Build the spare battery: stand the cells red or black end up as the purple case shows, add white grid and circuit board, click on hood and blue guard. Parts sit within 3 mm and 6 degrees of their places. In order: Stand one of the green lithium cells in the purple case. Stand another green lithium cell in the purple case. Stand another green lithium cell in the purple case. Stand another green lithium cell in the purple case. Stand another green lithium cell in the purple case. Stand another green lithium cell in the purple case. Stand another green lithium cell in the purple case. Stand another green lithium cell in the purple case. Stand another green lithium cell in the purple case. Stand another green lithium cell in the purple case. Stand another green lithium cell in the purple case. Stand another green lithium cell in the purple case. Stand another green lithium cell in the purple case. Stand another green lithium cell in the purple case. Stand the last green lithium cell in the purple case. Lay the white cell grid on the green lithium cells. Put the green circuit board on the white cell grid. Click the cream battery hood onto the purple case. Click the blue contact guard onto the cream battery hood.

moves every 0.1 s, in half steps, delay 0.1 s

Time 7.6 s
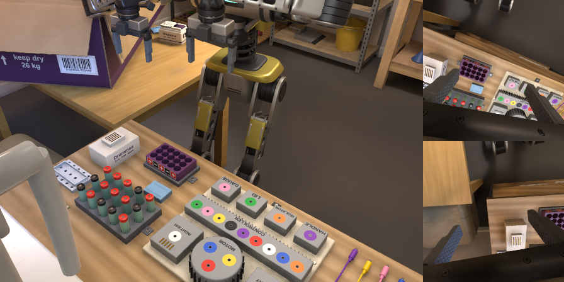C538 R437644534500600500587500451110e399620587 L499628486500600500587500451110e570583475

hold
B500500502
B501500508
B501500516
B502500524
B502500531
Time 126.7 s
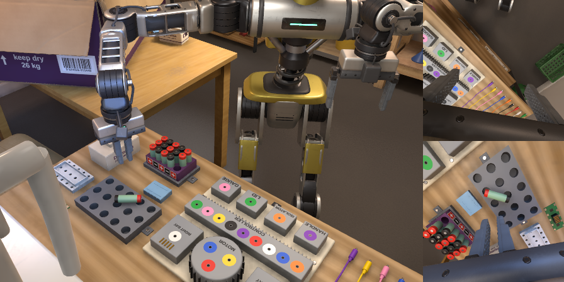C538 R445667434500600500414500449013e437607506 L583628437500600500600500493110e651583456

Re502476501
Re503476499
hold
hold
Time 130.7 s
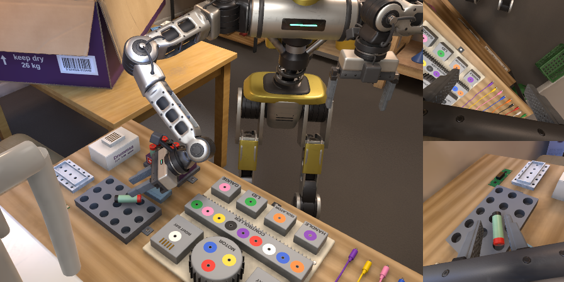C538 R447686429415552494492500600036e454617478 L583628437500600500600500493110e651584456

R501518503
R502506501499502502500
hold
R500500500
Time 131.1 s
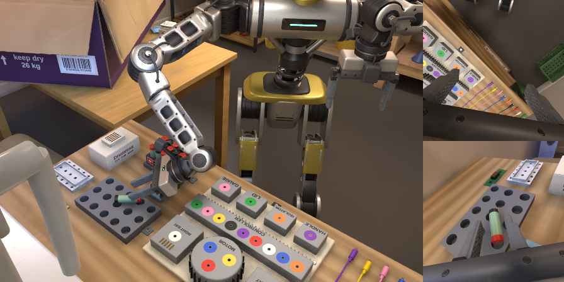C538 R447689429413549498498500600036e457621475 L583628437500600500600500493110e651584456

R498504499500500500497
R500514500
R503526499
R503530499
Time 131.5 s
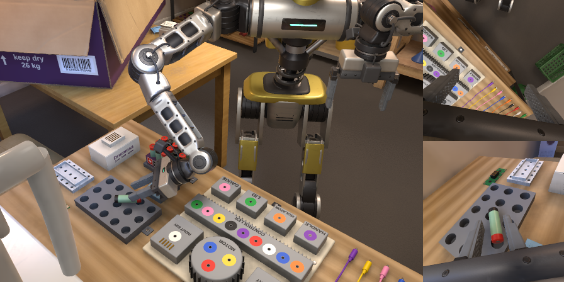C538 R447691429413549498498500600033e458621475 L583628437500600500600500493110e651584456

R500524500
R500512500
hold
hold
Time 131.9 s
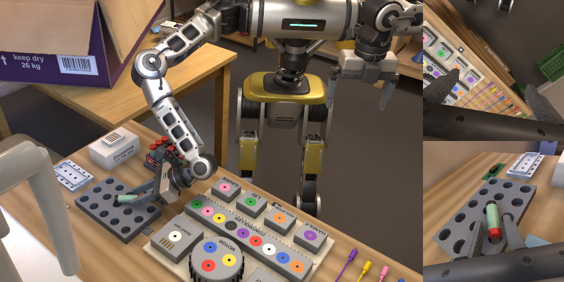C538 R447695429413549498498500600033e459624474 L583628437500600500600500493110e651584456

R500500500501500498480
hold
hold
hold
hold
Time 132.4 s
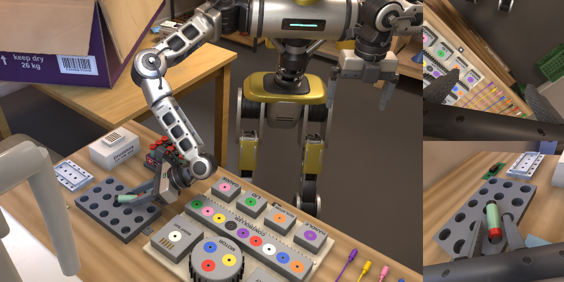C538 R447695429413550498498500600021e459624475 L583628437500600500600500493110e651584456

hold
R500498500500498500500
R501486498500494496491
R501472496501490492500
R503472497502484484500
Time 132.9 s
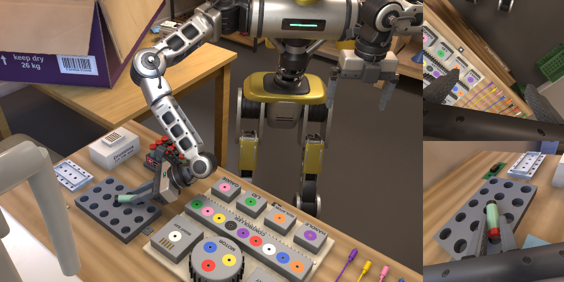C538 R448694429414551496496500600020e458623475 L583628437500600500600500493110e651584456

R507478498502476477500
R509482499503472474500e459462540
R513482500505472474500
R516484502507472475500
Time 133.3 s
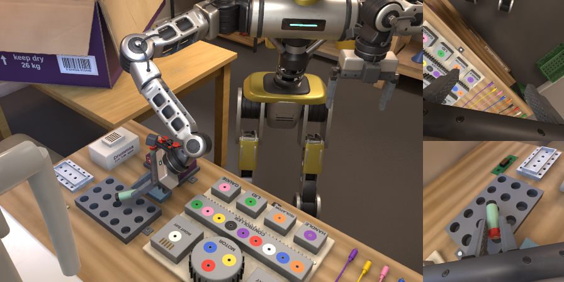C538 R449689428424564484480500598020e450616483 L583628437500600500600500493110e651584456

R518486503509472476500
R519488505509472476500
R521490506512472474500
R522492508514472475500
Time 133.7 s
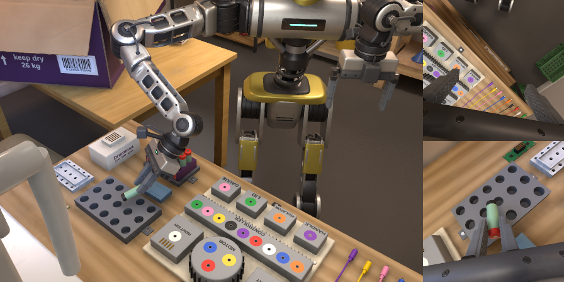C538 R453686429442577475460500592020e443611492 L583628437500600500600500493110e651584456

R524490509513472477500
R526492512515472478500
R525494514517472478500
R525494514517472478500
